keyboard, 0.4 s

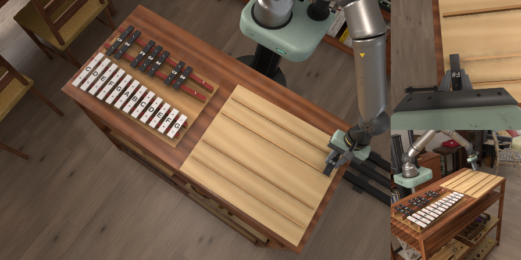R 438 1036 248, -19 94 -29, -83 0 56, 22. Base. Camera 1942, -2 94 33, 100 2 0

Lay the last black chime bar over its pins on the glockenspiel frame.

> a49 r43 w31 x9
